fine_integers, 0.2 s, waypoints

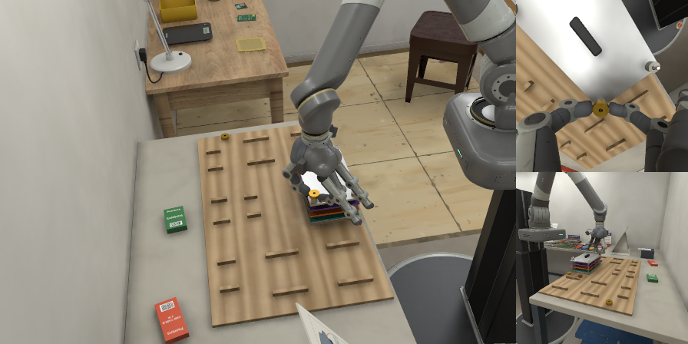R 497 109 101, 0 0 -100, -83 55 0, 22, tips 0 -26 158, 30 125 157, 0 19 160, -30 124 157. Base. Camera 560 1025 966, 6 -76 -65, -100 -2 -7
49694,10940,10052,-14847,27666,21,2229,0,-2619,15754,3034,12474,15689,0,1940,16018,-3034,12434,15691,0,0,0

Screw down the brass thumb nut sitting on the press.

49700,10947,10041,-13626,28288,19,1890,0,-2419,15654,3034,12274,15889,0,1640,15818,-3034,12234,15890,-12,0,0
